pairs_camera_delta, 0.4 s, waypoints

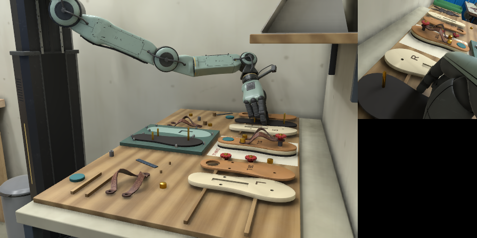R 336 4 1228, 32 94 12, -34 24 -91, 43, tips 19 13 149, 19 98 150, 8 53 89, -13 49 80. Base. Camera 343, 0 -97 -25

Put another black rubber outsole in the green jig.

position x=-1 y=-3 z=-1 grip=-18 thumb thumb_x=+1 thumb_y=+8 thumb_z=+0 index index_x=+1 index_y=-8 index_z=+0 middle middle_x=+0 middle_y=+0 middle_z=-6 ring ring_x=+0 ring_y=+0 ring_z=-6 | base forward=+0 left=+0 turn_left=+0.0
